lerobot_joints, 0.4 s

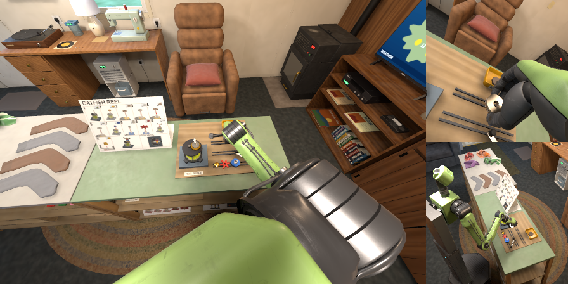R joints -3 26 122 -89 44, 445 -316 162, 3 -2 -100, 81 -58 4, 30, tips 15 25 124, 23 70 125, 6 70 125, -10 43 56. Torso joints 816. Base. Head -31 56. Camera 111 -37 759, 48 -29 -83, -51 -86 0
{"j1.pos": -2.9, "j2.pos": 26.0, "j3.pos": 122.3, "j4.pos": -88.7, "j5.pos": 44.5, "grip.pos": 32, "thumb_x.pos": 14.5, "thumb_y.pos": 24.5, "thumb_z.pos": 123.8, "index_x.pos": 23.1, "index_y.pos": 69.9, "index_z.pos": 124.6, "middle_x.pos": 6.0, "middle_y.pos": 69.7, "middle_z.pos": 125.0, "ring_x.pos": -9.9, "ring_y.pos": 42.6, "ring_z.pos": 55.9, "t1.pos": 815.7, "forward.pos": 0.0, "left.pos": 0.0, "turn_left.pos": 0.0, "pan.pos": -30.9, "tilt.pos": 55.8}

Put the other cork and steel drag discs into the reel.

{"j1.pos": 5.9, "j2.pos": 16.6, "j3.pos": 126.6, "j4.pos": -97.0, "j5.pos": 27.1, "grip.pos": 16, "thumb_x.pos": 14.6, "thumb_y.pos": 33.5, "thumb_z.pos": 121.9, "index_x.pos": 22.6, "index_y.pos": 66.7, "index_z.pos": 123.9, "middle_x.pos": 5.9, "middle_y.pos": 63.1, "middle_z.pos": 123.0, "ring_x.pos": -9.8, "ring_y.pos": 41.8, "ring_z.pos": 56.4, "t1.pos": 815.6, "forward.pos": -0.1, "left.pos": 0.0, "turn_left.pos": 0.0, "pan.pos": -30.8, "tilt.pos": 55.8}
